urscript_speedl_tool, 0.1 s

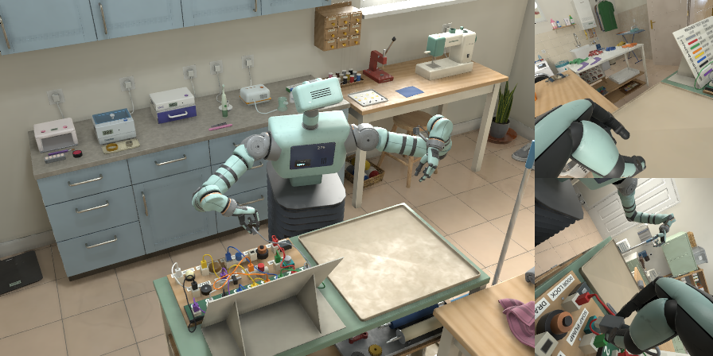R -75 1169 1452, 31 93 -20, 92 -24 33, 6, tips 13 26 104, 13 50 106, 6 38 53. L 535 1077 1631, -50 86 -8, -16 0 99, 16, tips 13 -19 105, 12 -59 105, 5 -36 62. Base. Camera 1320, -1 55 84, 100 2 0

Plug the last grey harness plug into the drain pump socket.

speedl(in_tool([0.063, -0.072, 0.157, -0.01, -0.08, -0.05]), a=5) # right
rq_move(255) # right
set_thumb([0.000, 0.000, 0.000]) # right
set_index([0.000, 0.000, 0.000]) # right
set_middle([0.000, 0.000, 0.000]) # right
speedl(in_tool([0.000, 0.000, 0.000, 0.00, 0.00, 0.00]), a=5) # left
rq_move(204) # left
set_thumb([0.000, 0.000, 0.000]) # left
set_index([0.000, 0.000, 0.000]) # left
set_middle([0.000, 0.000, 0.000]) # left
set_base([0.000, 0.000, 0.00])
